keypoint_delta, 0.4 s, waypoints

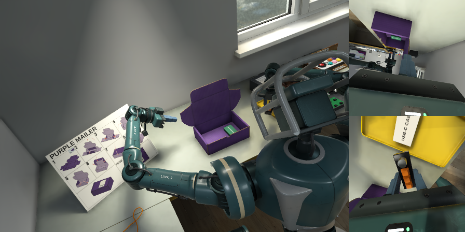R 336 806 981, 0 100 0, 86 0 -51, 34. L -142 723 898, 76 57 32, -39 -1 92, 0. Base. Camera 1698, -12 61 78, 98 19 0

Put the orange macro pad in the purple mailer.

R383477474498499477503499523 L500500500 B500500500
